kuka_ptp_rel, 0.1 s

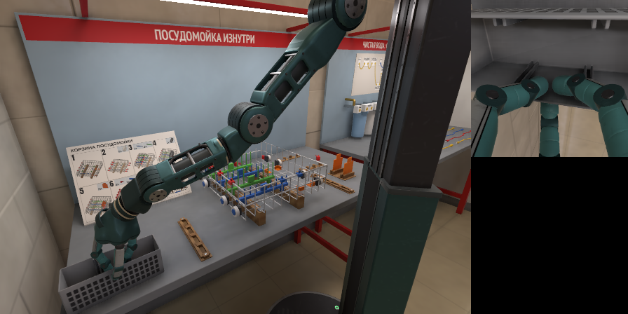R joints -37 37 35 -28 -23 -137, 563 346 72, 16 18 -97, -94 -28 -21, 7, tips 0 -11 153, 11 6 152, -11 6 153. Torso joints 828. Base. Camera 161 680 505, 25 -91 -34, -97 -25 -4

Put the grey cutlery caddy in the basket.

PTP_REL {A1 0.00, A2 -0.07, A3 0.15, A4 0.06, A5 -0.06, A6 -0.07}
GRIP(0.0)
SET_thumb({thumb_x 0.0, thumb_y 4.1, thumb_z -2.1})
SET_index({index_x -5.7, index_y -3.4, index_z -3.9})
SET_middle({middle_x 6.3, middle_y -3.2, middle_z -3.8})
